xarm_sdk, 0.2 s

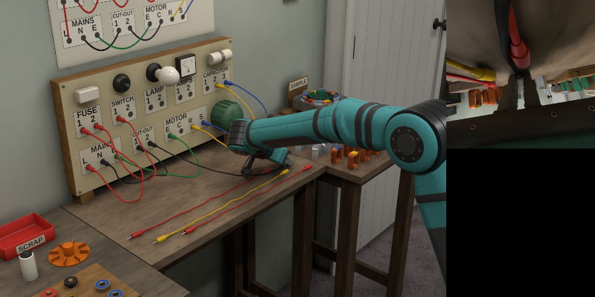R 669 -565 16, -34 -72 -60, 91 -42 -1, 10. Base. Camera 294 852 723, 34 -84 -41, -93 -37 -3
arm.set_servo_cartesian([668.9, -565.2, 15.6, -179.4, 53.1, 65.5])
arm.set_gripper_position(81)
base.move(0.0, 0.0, 0.0)

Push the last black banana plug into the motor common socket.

arm.set_servo_cartesian([669.2, -565.4, 18.2, -179.7, 53.0, 65.5])
arm.set_gripper_position(1)
base.move(-0.1, 0.0, 0.0)
